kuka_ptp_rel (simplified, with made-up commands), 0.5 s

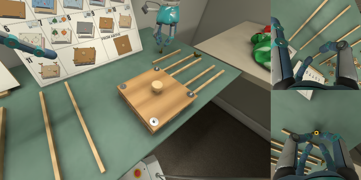R joints 60 46 -63 74 -106 82 -55, 535 -293 855, -1 -1 -100, 5 -100 1, 26, tips 0 -19 123, 20 0 123, 0 20 123, -20 0 123. L joints 76 50 -75 129 -98 84 -68, 326 140 960, 1 -3 -100, -95 -31 0, 26, tips 0 19 111, 92 0 112, 0 -20 111, -96 0 109. Torso joints 486. Base. Head -20 50. Camera 149 -26 1075, 60 -22 -77, -34 -94 0

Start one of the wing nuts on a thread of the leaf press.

R: PTP_REL {A1 -0.56, A2 -1.21, A3 -0.54, A4 -2.06, A5 -0.55, A6 -1.33, A7 -0.85}
R: GRIP(25.6)
L: PTP_REL {A1 -8.41, A2 26.68, A3 2.16, A4 9.57, A5 1.10, A6 -5.38, A7 -15.61}
L: GRIP(25.3)
